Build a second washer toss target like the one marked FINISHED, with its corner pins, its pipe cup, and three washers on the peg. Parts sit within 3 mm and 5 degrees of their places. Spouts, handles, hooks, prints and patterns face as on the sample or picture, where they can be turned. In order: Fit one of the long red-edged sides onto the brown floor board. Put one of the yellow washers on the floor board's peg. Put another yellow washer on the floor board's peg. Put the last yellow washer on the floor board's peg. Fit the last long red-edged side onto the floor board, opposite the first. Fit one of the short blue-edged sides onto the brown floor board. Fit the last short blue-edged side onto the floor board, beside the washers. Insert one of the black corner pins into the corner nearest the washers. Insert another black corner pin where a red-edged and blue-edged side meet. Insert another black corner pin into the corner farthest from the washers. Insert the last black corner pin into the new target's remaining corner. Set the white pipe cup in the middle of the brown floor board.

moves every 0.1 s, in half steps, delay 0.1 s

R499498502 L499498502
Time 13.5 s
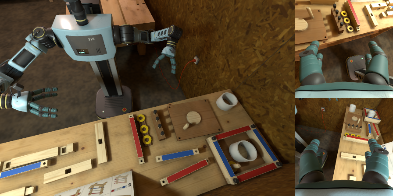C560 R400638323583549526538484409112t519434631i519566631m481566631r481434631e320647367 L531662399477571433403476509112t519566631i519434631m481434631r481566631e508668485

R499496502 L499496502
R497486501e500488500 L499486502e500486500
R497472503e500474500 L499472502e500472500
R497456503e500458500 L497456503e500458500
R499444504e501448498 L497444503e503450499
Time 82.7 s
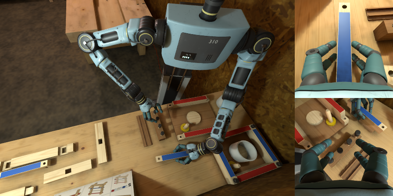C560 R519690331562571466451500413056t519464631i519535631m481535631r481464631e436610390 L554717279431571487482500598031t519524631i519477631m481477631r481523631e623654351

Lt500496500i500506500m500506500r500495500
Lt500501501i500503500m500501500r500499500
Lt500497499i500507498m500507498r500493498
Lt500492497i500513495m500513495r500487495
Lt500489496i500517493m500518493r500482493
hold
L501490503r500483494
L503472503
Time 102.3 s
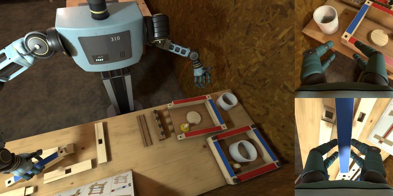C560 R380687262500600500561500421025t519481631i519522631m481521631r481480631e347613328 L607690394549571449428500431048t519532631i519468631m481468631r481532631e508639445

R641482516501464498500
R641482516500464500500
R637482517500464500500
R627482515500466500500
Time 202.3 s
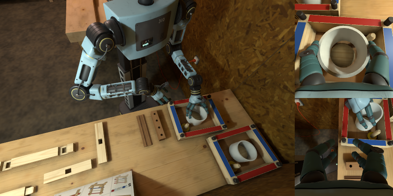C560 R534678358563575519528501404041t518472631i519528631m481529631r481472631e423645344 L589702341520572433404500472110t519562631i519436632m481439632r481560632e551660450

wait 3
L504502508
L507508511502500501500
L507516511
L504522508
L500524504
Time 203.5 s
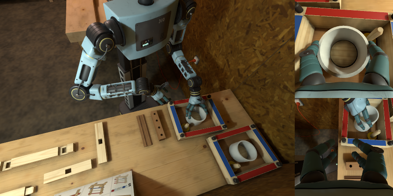C560 R533678358563575519528501404041t518472631i519528631m481529631r481472631e423645344 L590708343519573434404500472110t519562631i519436632m481439632r481560632e551660450

hold
L499502502t500486504i500523505m500524504r500477504
Lt500495501i500507502m500508502r500492502
Lt500501500i500499500m500499500r500501500
Lt500503500i500497499m500497500r500503500
Lt500503500i500497499m500497500r500503500
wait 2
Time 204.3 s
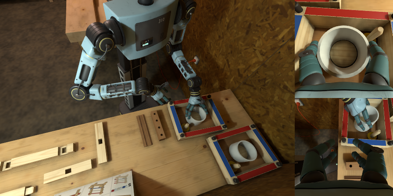C560 R533678358563575519528501404041t518472631i519528631m481529631r481472631e423645344 L590708343519573434404500472112t519566631i519432630m481436631r481564632e551660450

hold
L499498502t500505497i500495496m500494497r500506497
L499486502t500506497i500493496r500507497
L499468502i500495497m500494497r500506497e505500504
L499438502t500502499i500499500e505500504
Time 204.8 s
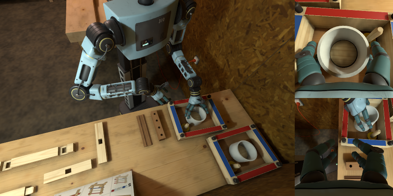C560 R534678358563575519528501404041t518472631i519528631m481529631r481472631e423645344 L590706343519573434404500472112t519572628i519426627m481430629r481570629e551660450

L498414506i500502501r500502499e504500506
L494402523i500502501e499498519
L485402546e492494538
L477420575e484488567
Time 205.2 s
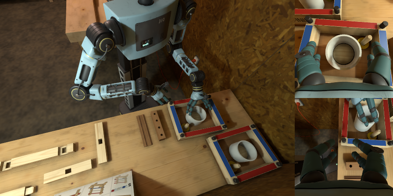C560 R534678357563575519528501404041t518472631i519528631m481529631r481472631e423645344 L589691346519573434404500472112t519572628i519428628m481428628r481572628e551660453

L472440598
L469458606
L469468600
L477476579
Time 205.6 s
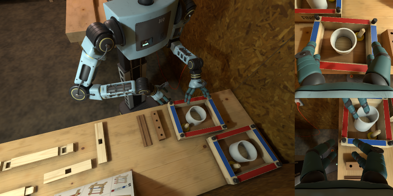C560 R533678358563575519528501404041t518472631i519528631m481529631r481472631e423645344 L584682362519572434404500472112t519573628i519428628m481428628r481572628e547656469

L484484556
L491492531
hold
L498498506
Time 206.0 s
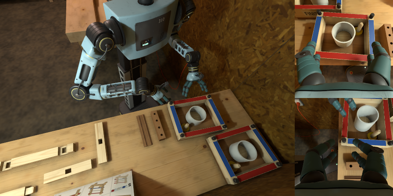C560 R533678358563575519528501404041t518472631i519528631m481529631r481472631e423645344 L582680369519573434404500472112t519573628i519428628m481428628r481572628e544652476

hold
hold
L499500502
hold
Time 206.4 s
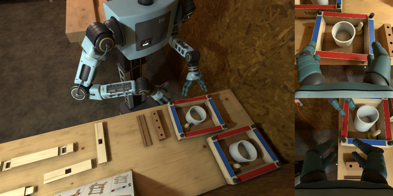C560 R533678358563575519528501404041t518472631i519528631m481529631r481472631e423645344 L582680369519573434404500472112t519573628i519428628m481428628r481572628e544652476

hold
hold
hold
hold
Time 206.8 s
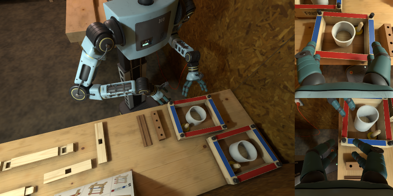C560 R533678358563575519528501404041t518472631i519528631m481529631r481472631e423645344 L582680369519573434404500472112t519573628i519428628m481428628r481572628e544652476

done
